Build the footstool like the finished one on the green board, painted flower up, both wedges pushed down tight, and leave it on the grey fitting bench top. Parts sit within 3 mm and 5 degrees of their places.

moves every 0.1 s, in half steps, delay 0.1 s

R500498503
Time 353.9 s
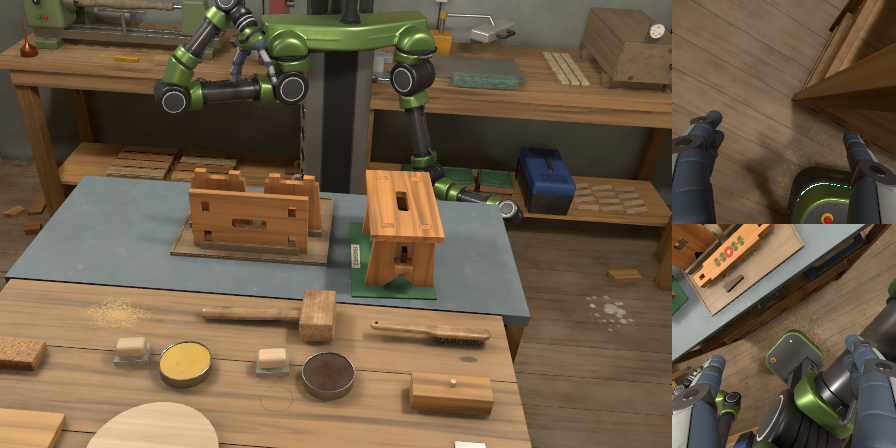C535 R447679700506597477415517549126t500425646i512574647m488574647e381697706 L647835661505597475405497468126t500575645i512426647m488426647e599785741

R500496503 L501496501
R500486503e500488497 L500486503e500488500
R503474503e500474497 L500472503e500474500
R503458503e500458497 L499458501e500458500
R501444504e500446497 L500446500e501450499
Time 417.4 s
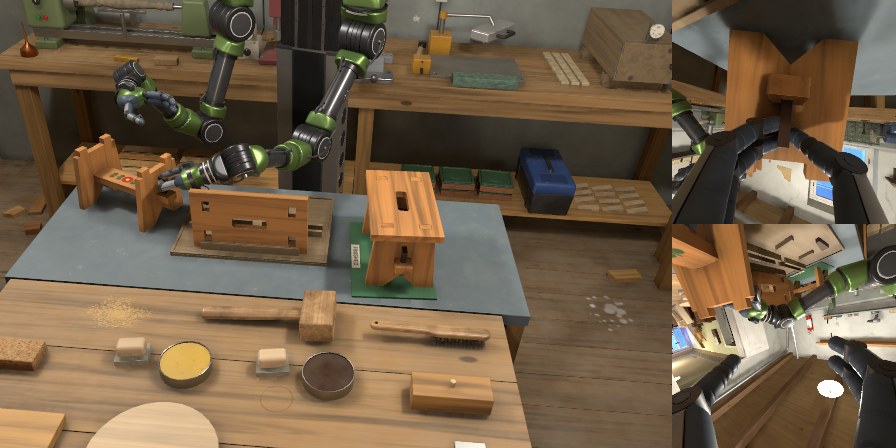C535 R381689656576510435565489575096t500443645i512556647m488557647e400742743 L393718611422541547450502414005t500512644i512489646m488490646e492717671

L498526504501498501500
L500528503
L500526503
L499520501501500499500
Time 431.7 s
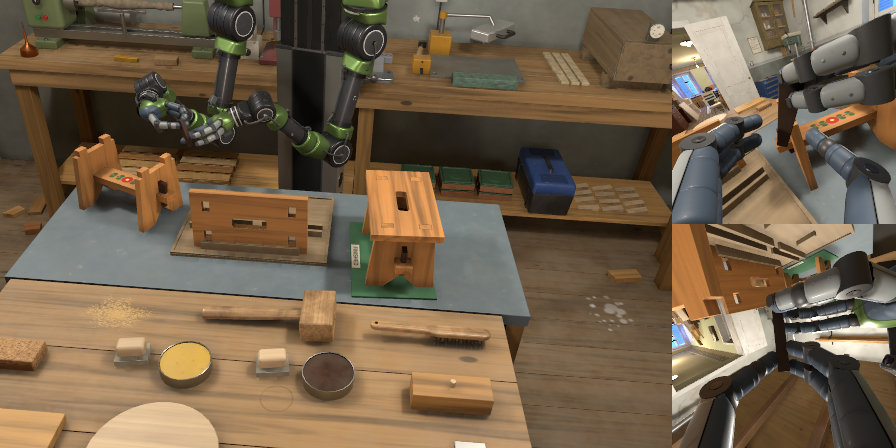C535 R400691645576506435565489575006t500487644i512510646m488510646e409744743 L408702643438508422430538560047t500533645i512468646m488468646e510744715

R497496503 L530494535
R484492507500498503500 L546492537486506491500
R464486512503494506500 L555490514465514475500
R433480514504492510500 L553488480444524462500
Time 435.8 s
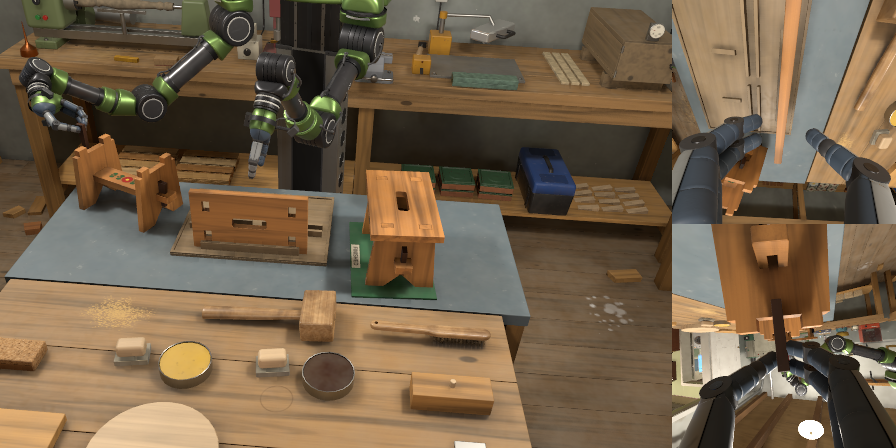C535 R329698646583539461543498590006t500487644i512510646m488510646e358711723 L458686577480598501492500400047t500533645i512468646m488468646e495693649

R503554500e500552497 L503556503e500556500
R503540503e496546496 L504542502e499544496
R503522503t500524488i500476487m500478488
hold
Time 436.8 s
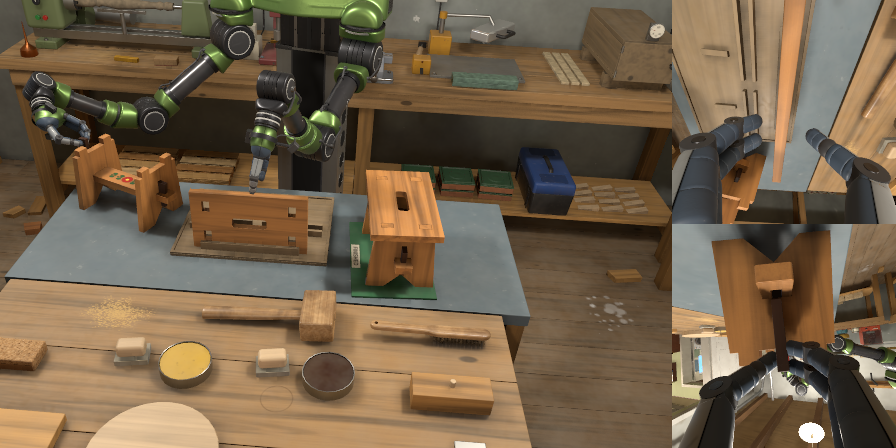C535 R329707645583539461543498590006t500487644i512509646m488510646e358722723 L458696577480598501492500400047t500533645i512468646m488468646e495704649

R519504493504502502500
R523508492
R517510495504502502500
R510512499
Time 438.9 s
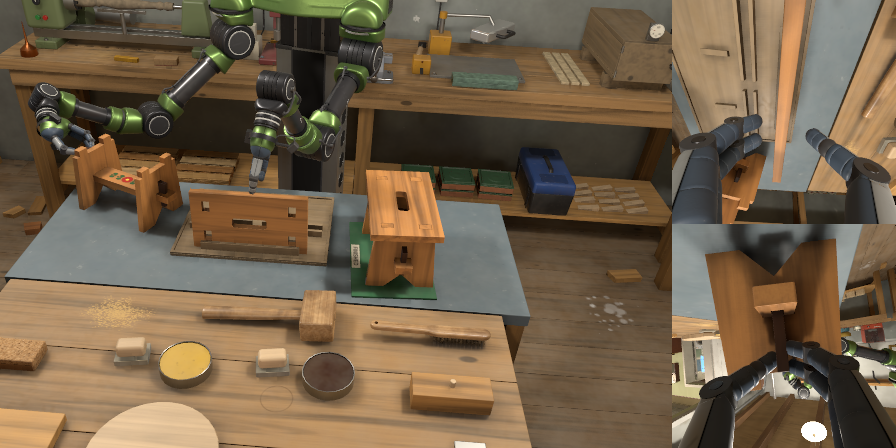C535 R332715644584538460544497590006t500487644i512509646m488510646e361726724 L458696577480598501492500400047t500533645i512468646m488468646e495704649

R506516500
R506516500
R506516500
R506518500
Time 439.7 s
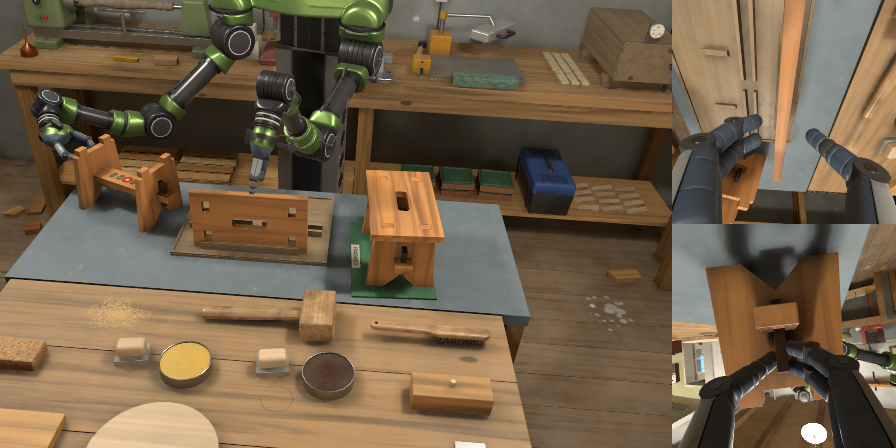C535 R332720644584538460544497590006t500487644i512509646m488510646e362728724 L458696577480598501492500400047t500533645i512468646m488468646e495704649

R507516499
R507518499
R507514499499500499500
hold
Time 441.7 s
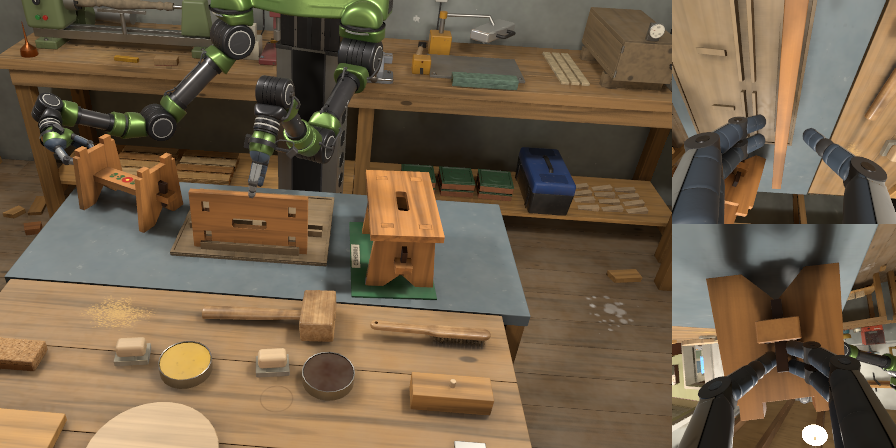C535 R332723644584538461544496590009t500485645i512511646m488511645e363729725 L457700577480598501492500400039t500529645i512473646m488473646e495707650

R497494506t500493500i500510500m500509500 L493556504t500496500i500505500m500504500
R481484518t500484501i500520500m500520501 L491556503t500496500i500505500m500504500
R467474529t500488500i500516500m500517501 L491554503t500496500i500505500m500504500
R461458546t500492500 L491552503t500496500i500505500m500504500
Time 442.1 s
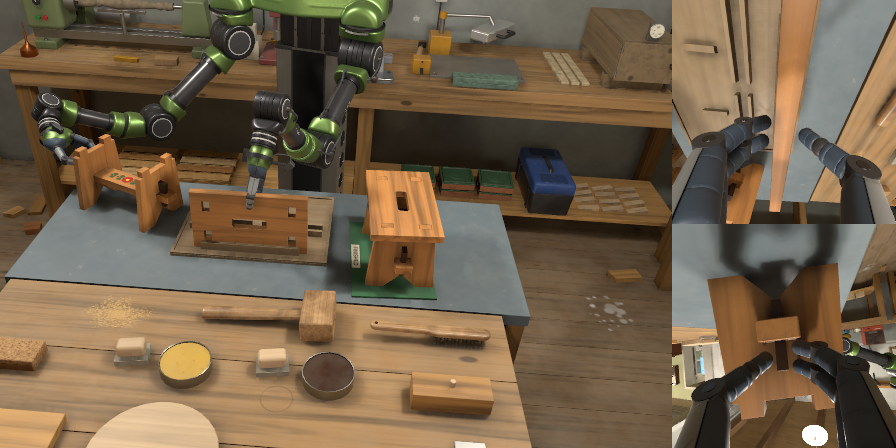C535 R330722645584538461544496590034t500473645i512524646m488524646e361727725 L455711578480598501492500400028t500524645i512479646m488478646e495714654

R462450556m500504500 L493544504t500496500i500505500m500504500
R472452557 L497530503t500496500i500505500m500504500
R482458550 Lt500496500i500505500m500504500
R492472532 Lt500496501i500499500m500504501
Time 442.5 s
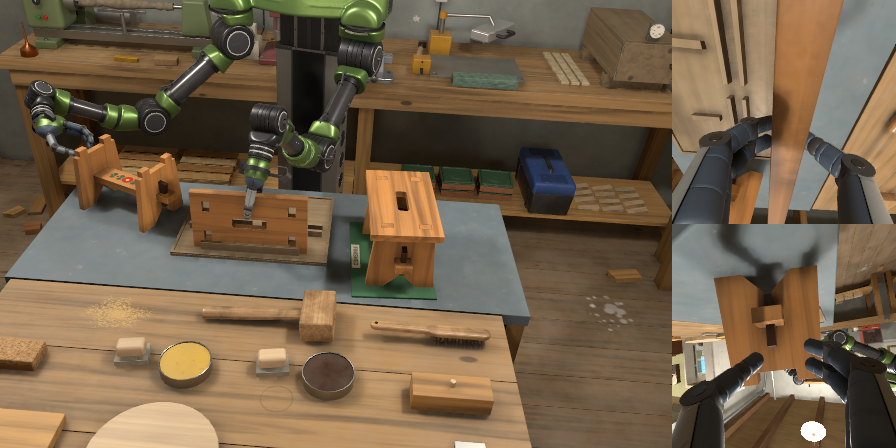C535 R324714654584538461544496590045t500469645i512530646m488531646e357724728 L454718578480598501492500400018t500519645i512484647m488482646e495717656

R500484517 Lt500501501m500504501
Lt500502500m500505500
Lt500489496i500510497m500508497
Lt500478490i500519493m500516493
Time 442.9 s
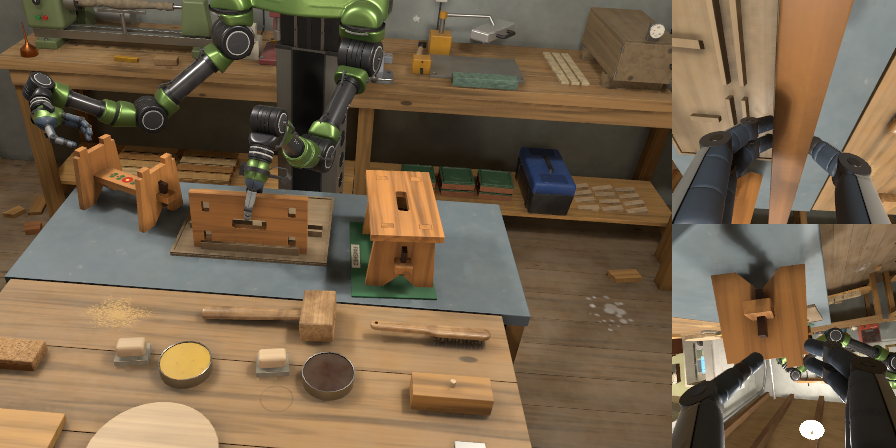C535 R323712657584538461544496590045t500469645i512530646m488531646e356724729 L454718578480598501492500400017t500519646i512483647m488486647e495717656

Lt500470484i500524489m500522488
L503498503t500472484m500523488
Lt500473485
hold
hold
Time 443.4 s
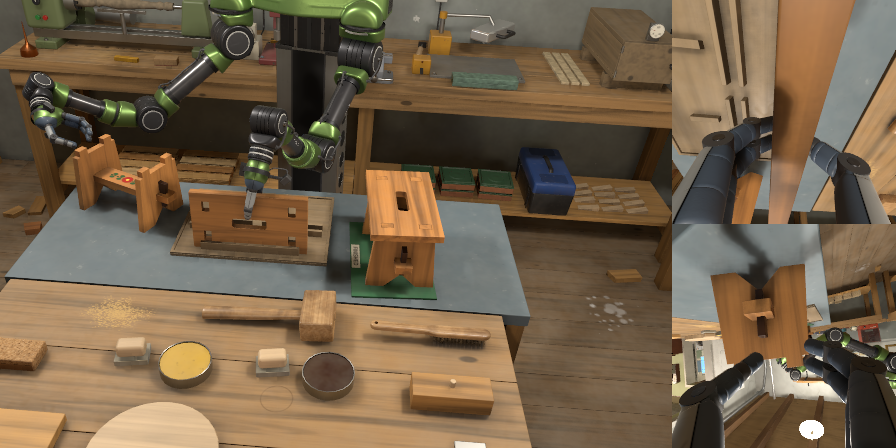C535 R323712657584538461544496590045t500469645i512530646m488531646e356724729 L454719578480598501492500400012t500515644i512486646m488486646e495717656

L504494502
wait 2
L501466501500500503500
L498438504501498504500
L481404509505488514500
L463388516511478526500
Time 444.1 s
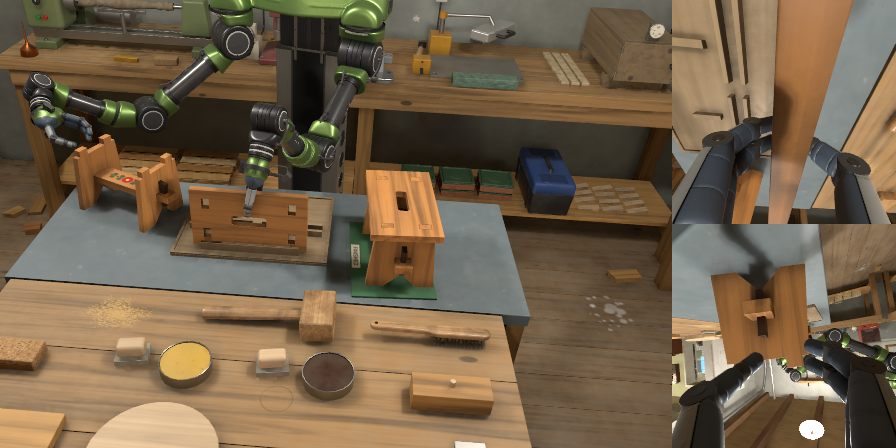C535 R323712656584538461544496590045t500469645i512530646m488531646e356724729 L453713578479598502493500400012t500515644i512486646m488486646e494713654

L440384524516466540500
L427390528518460549500
L419394530523456553500
L417396529524456557500
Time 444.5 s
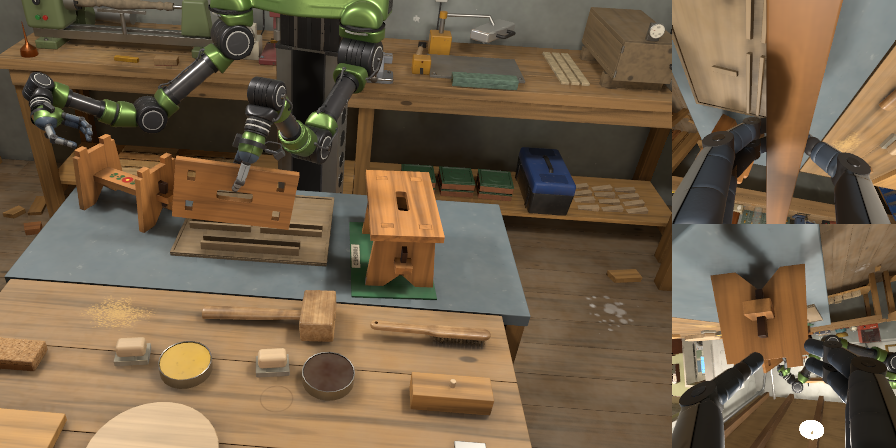C535 R323712656584538461544496590045t500469645i512530646m488531646e356724729 L443695581457590504511510401011t500515644i512486646m488486646e491704651

L416396530525454559500
L417398532527454560500
L417404535528454562500
L417410540528454562500
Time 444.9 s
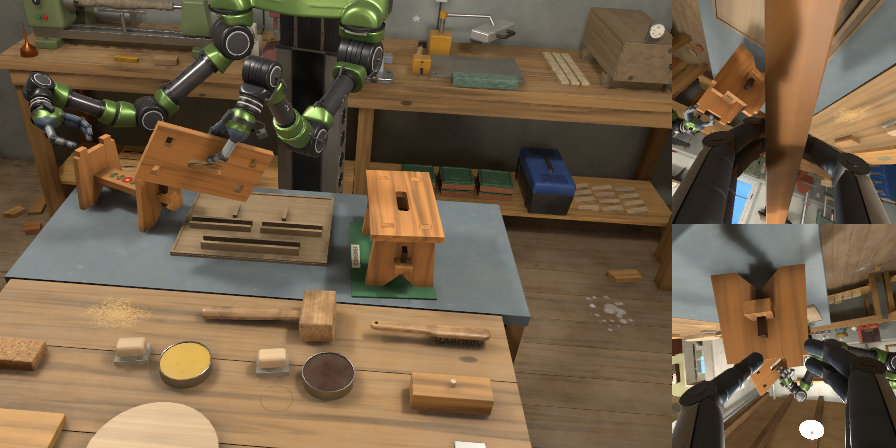C535 R323712656584538461544496590045t500469645i512530646m488531646e356724729 L427678586429571501529531409011t500515644i512486646m488486646e487699651

L415422544527450560500t500474487i500524489
L414436551527448560500
L414460557527446557500
L416482563525444556500
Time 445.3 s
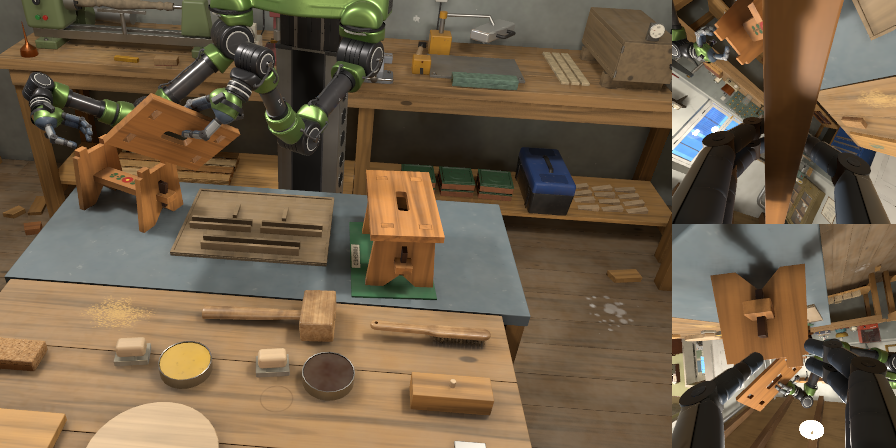C535 R323712656584538461544496590045t500469645i512530646m488531646e356724729 L412665593411544486538555426011t500515644i512486646m488486646e481703656

L418506567525442553500
L419528571524438552500
L420546573520436550500
L420560576518436549500
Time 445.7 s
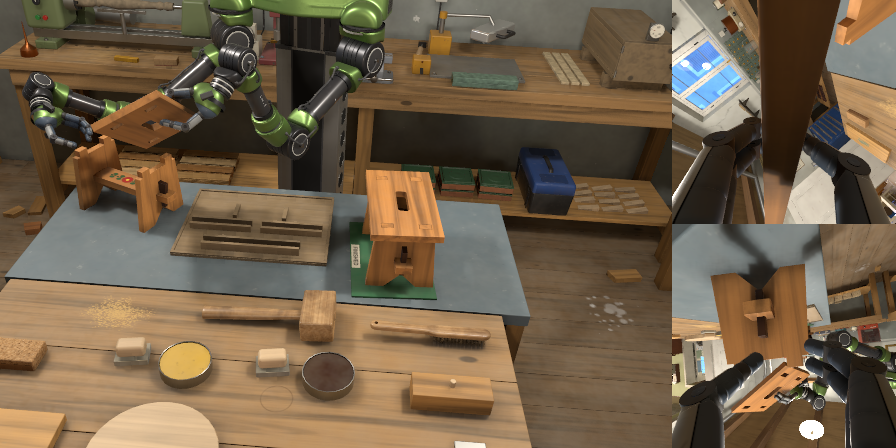C535 R323712656584538461544496590045t500469645i512530646m488531646e356724729 L397667603411521460540576449011t500515644i512486646m488486646e472716672

L423566579517436550500
L421568580517436550500
L421566583517438553500
L423566584515438554500
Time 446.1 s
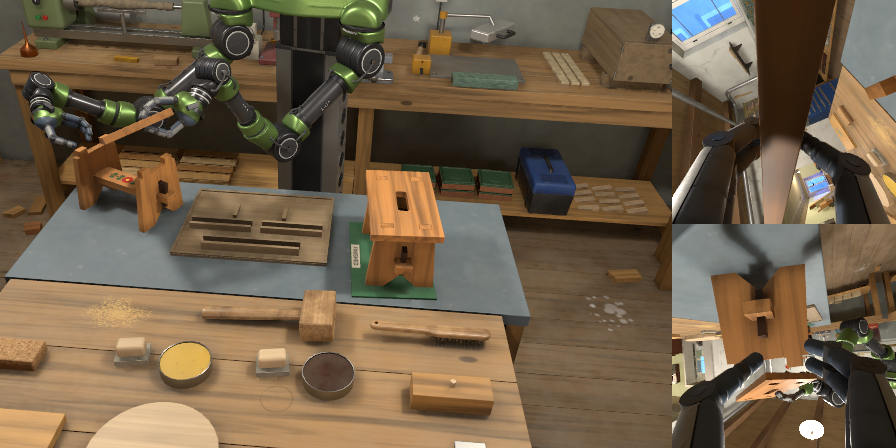C535 R323712657584538461544496590045t500469645i512530646m488531646e356724729 L385676613425505434534589469011t500515644i512486646m488486646e467724687

L425566587513440554500
L430566586511444553500
L440566579509452547500
L453564567507460540500
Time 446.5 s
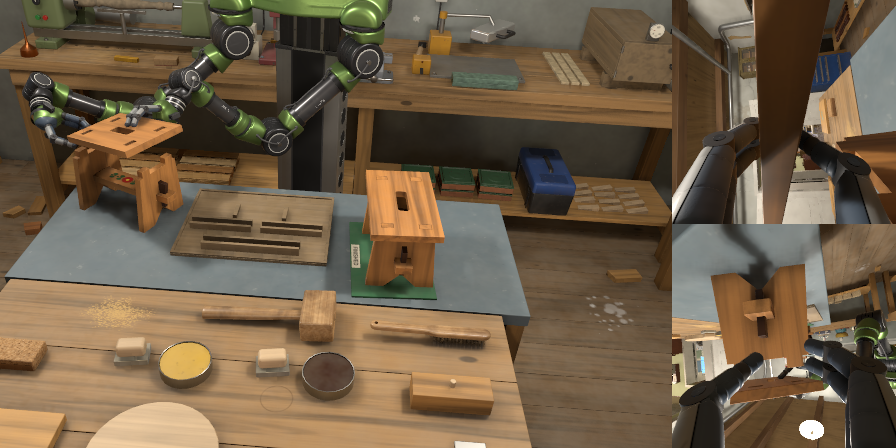C535 R323712657584538461544496590045t500469645i512530646m488531646e356724729 L371689628457492410510599487011t500515644i512486646m488486646e459726706

L472558543505474526500
L488546525502486514500
L498530510i500525488
L503518503500498503500
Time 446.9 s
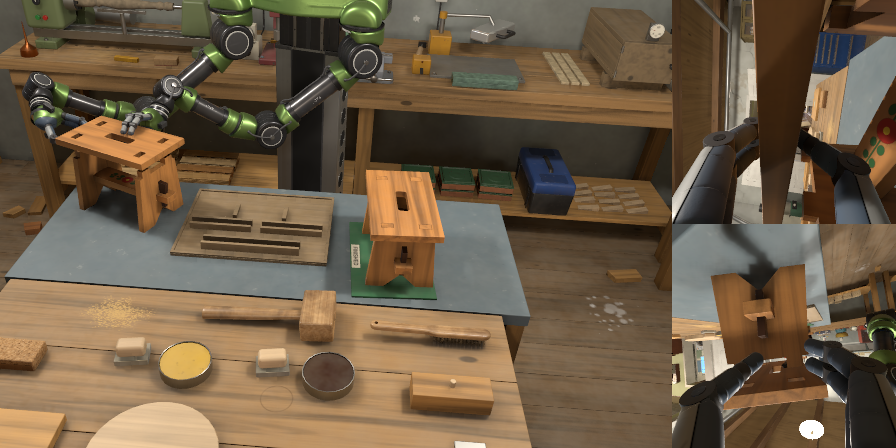C535 R323712657584538461544496590045t500469645i512530646m488531646e356724729 L366698635472490405498599490011t500515644i512486646m488486646e458725710

hold
hold
hold
hold
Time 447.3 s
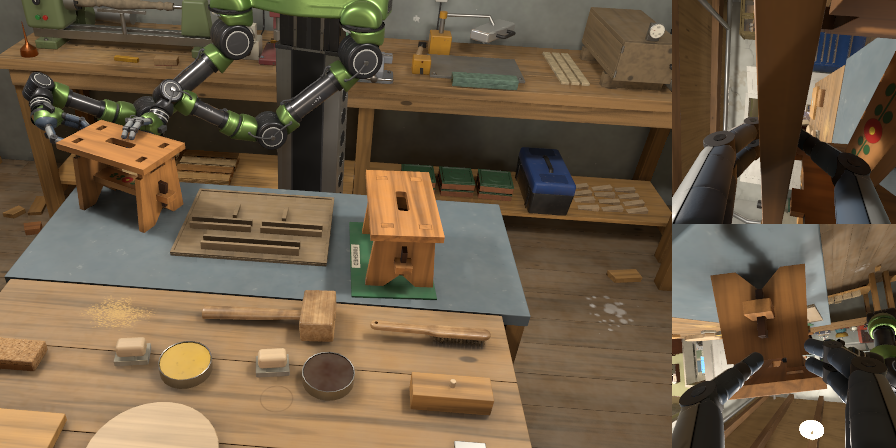C535 R323712656584538461544496590045t500469645i512530646m488531646e356724729 L366701635473490404497600490011t500515644i512486646m488486646e458726710

L504498502
L507502502498502504500
L507506502
L506508500
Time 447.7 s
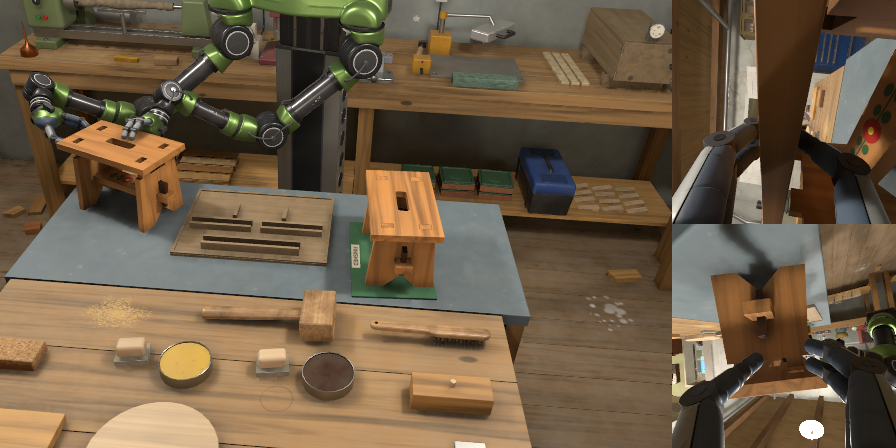C535 R323712657584538461544496590045t500469645i512530646m488531646e356724729 L367702635472490405496599490011t500515644i512486646m488486646e459727710

L504508502
L503508500
L504510502t500475488i500525487
L504510502
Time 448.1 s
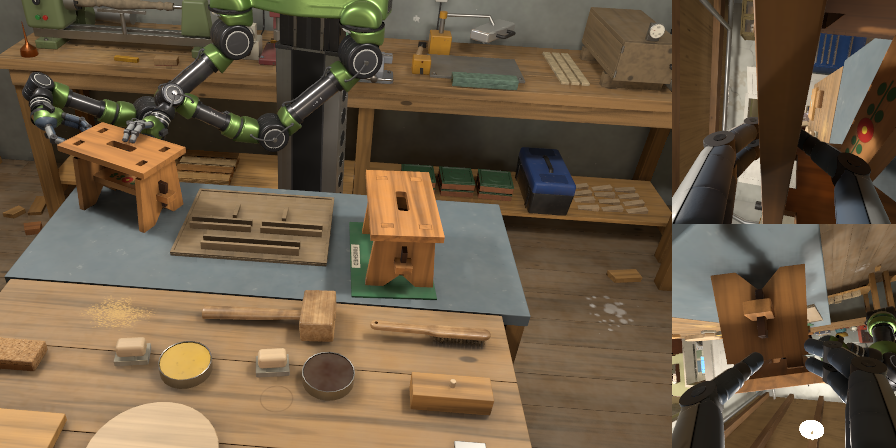C535 R323712656584538461544496590045t500469645i512530646m488531646e356724729 L367704635472490405496599490011t500515644i512487646m488486646e460728710

L504510502
L503512503
L503512503
L503512503
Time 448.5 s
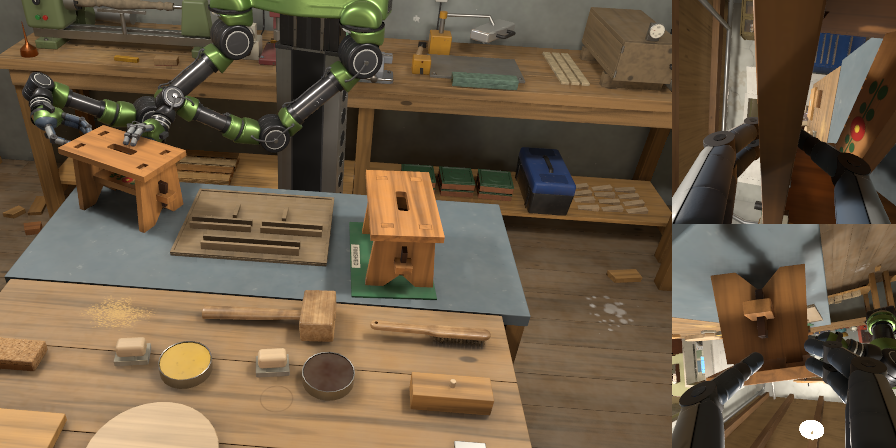C535 R323712656584538461544496590045t500469645i512530646m488531646e356724729 L367707635472490405496599490011t500515644i512487646m488486646e460729711

L503510503
L503510500
L503510500
L503512500
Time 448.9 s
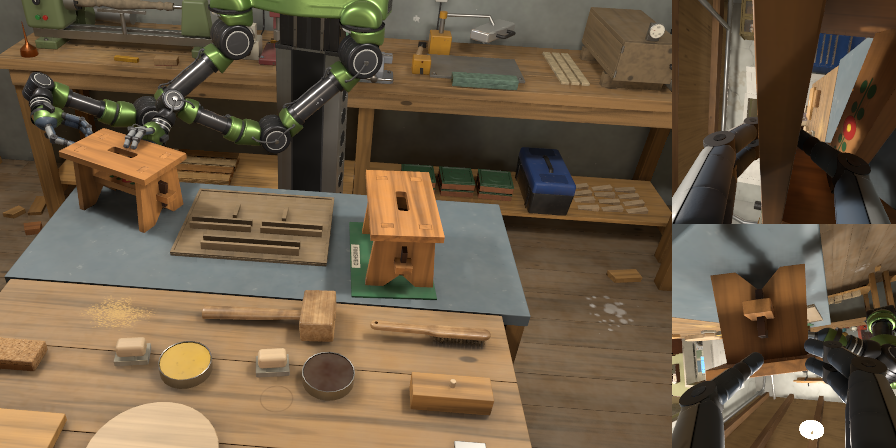C535 R323712657584538461544496590045t500469645i512530646m488531646e356724729 L367708635472489405496599490011t500515644i512486646m488486646e461730711

R504498502 L504514502
R503498500 L501496501t500476488i500526485
hold
hold
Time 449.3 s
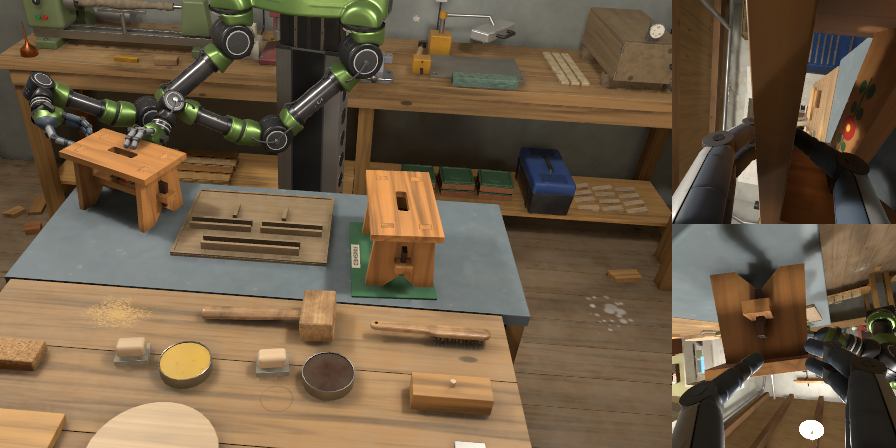C535 R323712657584538461544496590045t500469645i512530646m488531646e356724729 L367708635472489405496599490011t500514644i512486646m488485647e461729711

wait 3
L503498503t500486494i500516493m500514494
Lt500499500i500502500m500501500
Lt500501500i500499500m500499500
Lt500502500i500497500m500497500
Lt500503499i500497499m500497499
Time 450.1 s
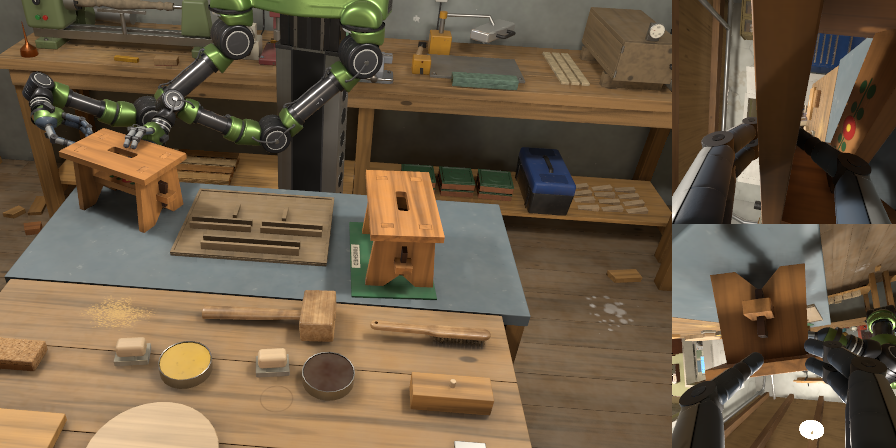C535 R323712657584538461544496590045t500469645i512530646m488531646e356724729 L367708635472489405496599490016t500517645i512484647m488484647e461729711

Lt500507500i500492500m500492500
Lt500516501i500485500m500485500
Lt500513501
Lm500492500
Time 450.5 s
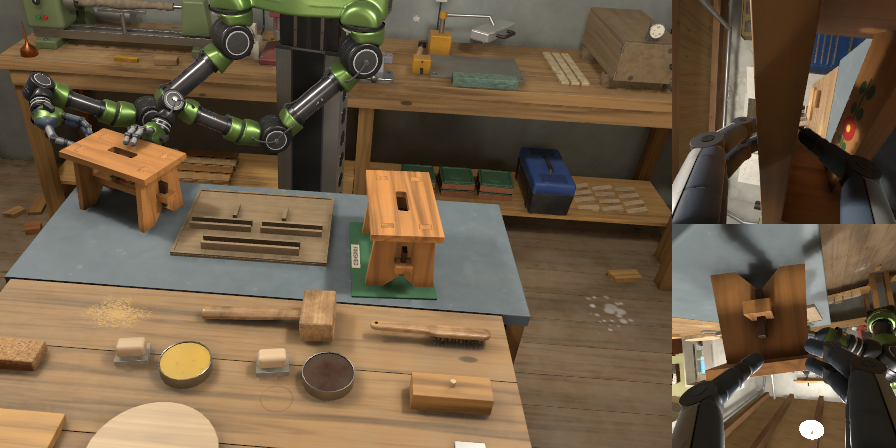C535 R323712657584538461544496590045t500469645i512530646m488531646e356724729 L366708635472489405496599490037t500528645i512473647m488473647e461730711

hold
hold
hold
L513498507
L533498524
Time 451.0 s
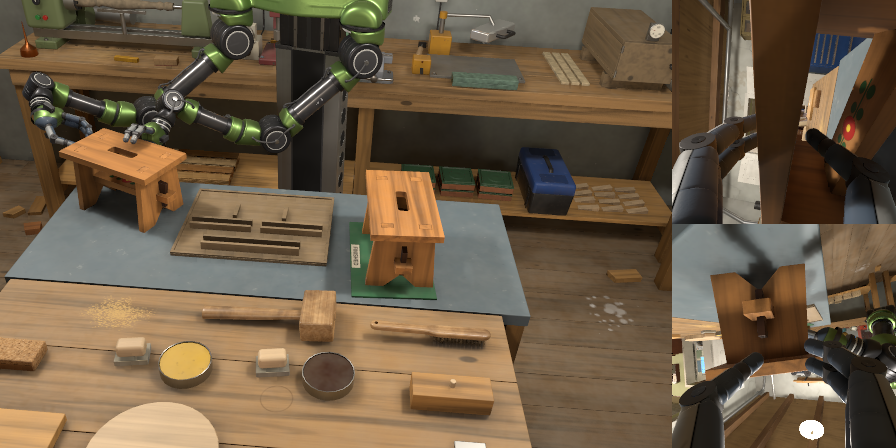C535 R323712656584538461544496590045t500469645i512530646m488531646e356724729 L367708636472489405496599490047t500532645i512468647m488468647e461730711

L557498540
L578498556
L585496563500500500500
L583498562
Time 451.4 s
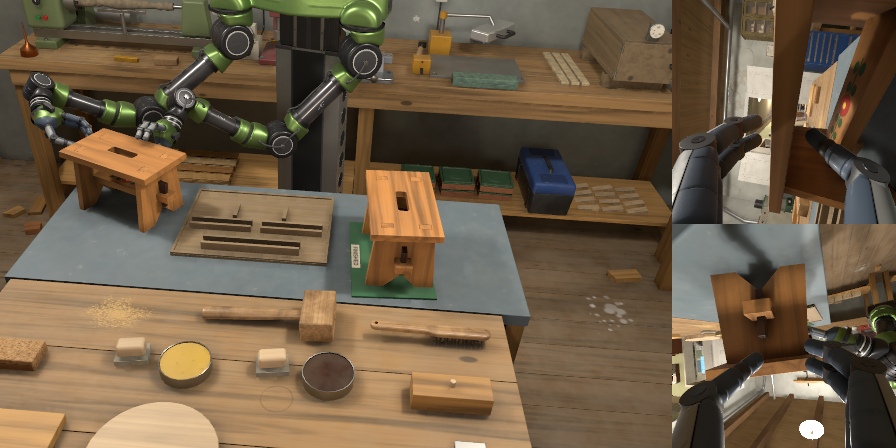C535 R323712656584538461544496590045t500469645i512530646m488531646e356724729 L376708642471489405496599490047t500532645i512468647m488468647e466735714

L576498554
L562498546
L546498534
L528498521
